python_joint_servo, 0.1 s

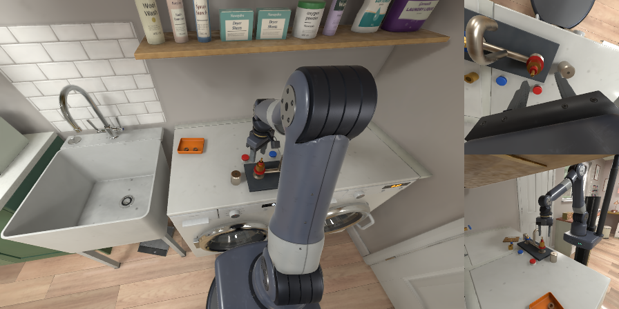R joints 7 28 92 0 60 140, 480 -48 173, 0 0 -100, -56 83 0, 54. Torso joints 548. Camera 19 140 722, 66 -11 -75, -17 -99 0
arm.servo_j([0.114, 0.491, 1.597, -0.002, 1.053, 2.440])
arm.gripper.move(0.054)
torso.move(0.548)

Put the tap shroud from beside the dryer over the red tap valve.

arm.servo_j([0.073, 0.507, 1.619, -0.003, 1.015, 2.061])
arm.gripper.move(0.064)
